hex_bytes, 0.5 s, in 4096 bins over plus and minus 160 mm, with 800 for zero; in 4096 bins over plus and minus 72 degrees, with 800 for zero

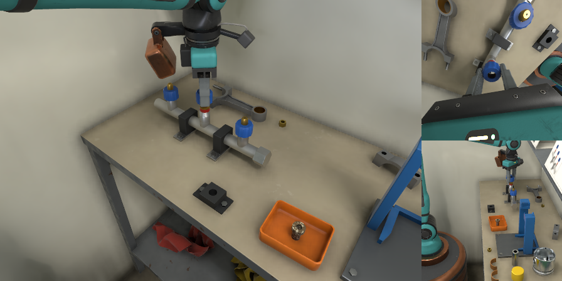R -16 345 543, 0 100 0, 6 0 -100, 36. Camera 478, 0 66 75, 100 1 0

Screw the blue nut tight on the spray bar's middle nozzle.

7FE80882D8077FB7F9FFF
